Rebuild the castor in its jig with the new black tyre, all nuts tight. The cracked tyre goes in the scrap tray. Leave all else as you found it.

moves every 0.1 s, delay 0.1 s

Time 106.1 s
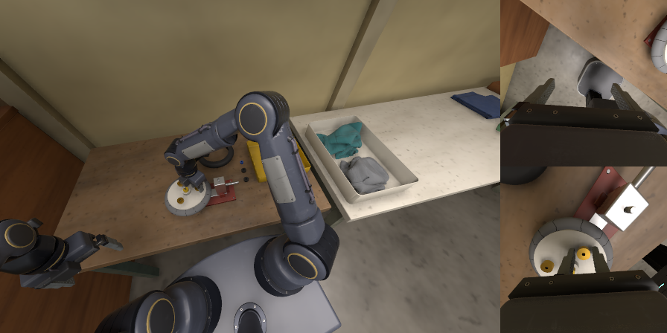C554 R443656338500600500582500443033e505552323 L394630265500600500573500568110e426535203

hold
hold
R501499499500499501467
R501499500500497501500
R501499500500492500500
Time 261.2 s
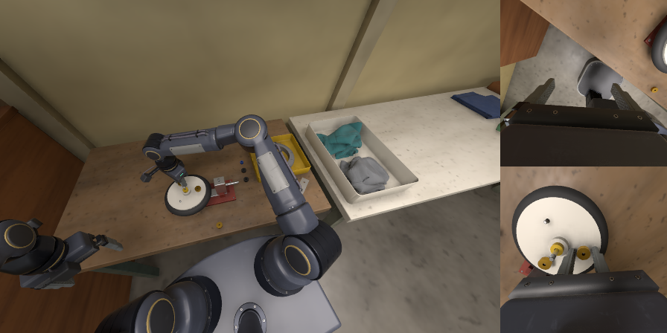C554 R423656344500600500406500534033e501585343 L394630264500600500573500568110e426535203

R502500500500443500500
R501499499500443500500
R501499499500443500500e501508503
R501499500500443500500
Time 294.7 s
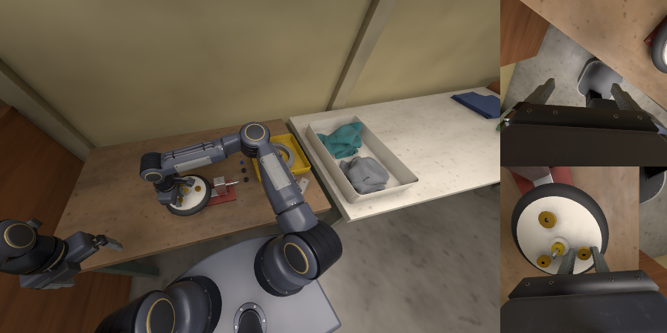C554 R427656323500600500504500400033e502593346 L394630264500600500573500568110e426535203

R501499499500503500500
R501499500500508500500
R502499500500516500500e500500500
R502500499500533500500
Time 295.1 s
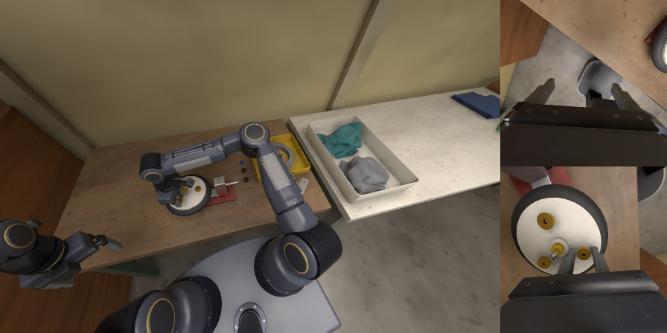C554 R427656323500600500495500400026e502593346 L394630264500600500573500568110e426535203

R501500500500548500500e500496499
R501500500500555500500
R501500500500558500500e500493498
R501500500500559500500
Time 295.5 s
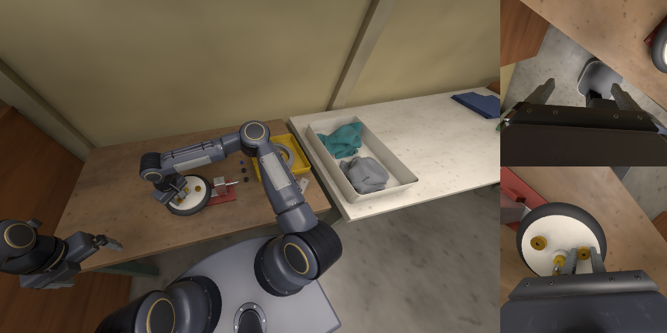C554 R427656323500600500432500426025e502590346 L394630265500600500573500568110e426535203

R501500500500557500500e500493498
R501500500500558500500
R501500500501558500500e500491497
R502500500501557500500
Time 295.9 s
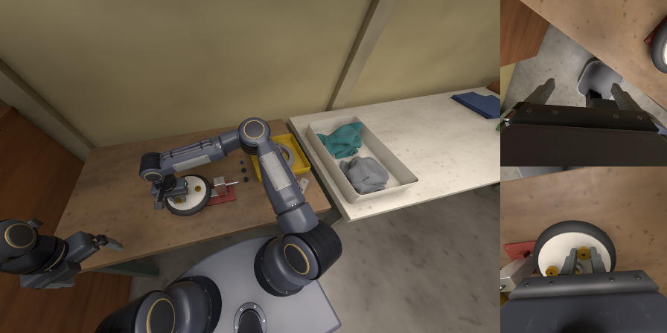C554 R427656323500600500400500500025e502586344 L394630265500600500573500568110e426535203

R502500500500558500500e500490496
R502500500500558500500
R501500500500557500500e499490495
R501500500501557500500
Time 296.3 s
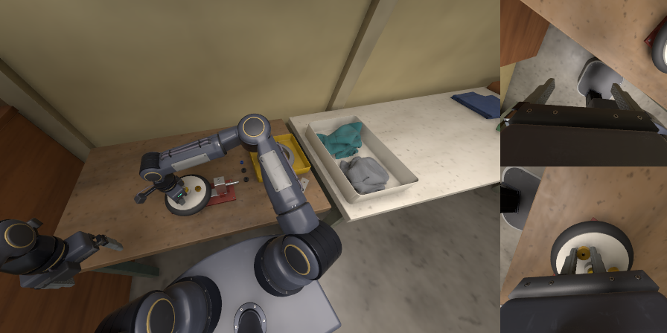C554 R427656323500600500427500568025e502582343 L394630265500600500573500568110e426535203

R501500500501557500500e498490495
R502500500500558500500
R502500500500557500500
R502500500500558500500e498489493
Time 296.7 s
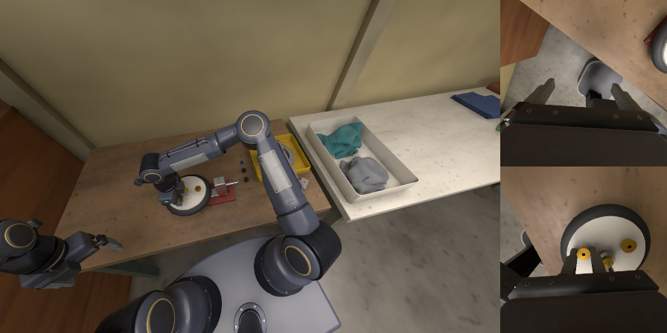C554 R427656323500600500512500599025e501576340 L394631265500600500573500568110e426535203

R502500500500557500500
R501500500500558500500
R501500500500558499500e496489491
R501500500500558499500
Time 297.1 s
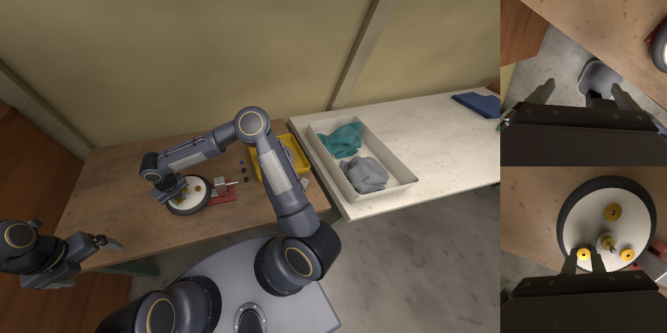C554 R427656323499600500575500567025e501572337 L394630265500600500573500568110e426535203

R502500500500557500500
R502500500501558500500e497488490
R502500500501553500500
R501500500500533500500
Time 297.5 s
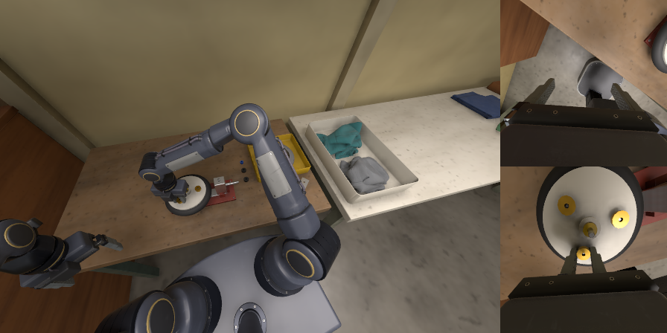C554 R427656323500600500598500479025e499566332 L394630265500600500573500568110e426535203

R502499500500513500500
hold
hold
hold
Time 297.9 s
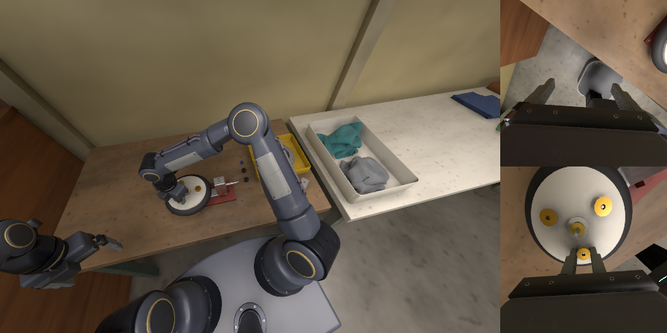C554 R428656323500600500591500459025e499565331 L394630265500600500573500568110e426535203

R501500500501499500510
R501500500501497500508
R501500500500492499500
R501499500500484499500
R501499499500467500500
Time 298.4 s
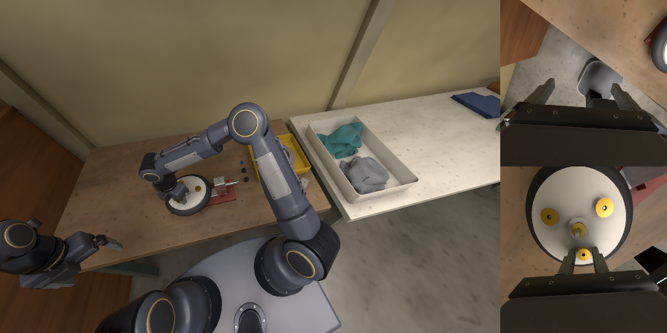C554 R427656323500600500594499467035e499566332 L394630265500600500573500568110e426535203

R502499499500452501500e504511511
R501499499500444500500
R501500499500443500500e503514511
R501500499500442500500
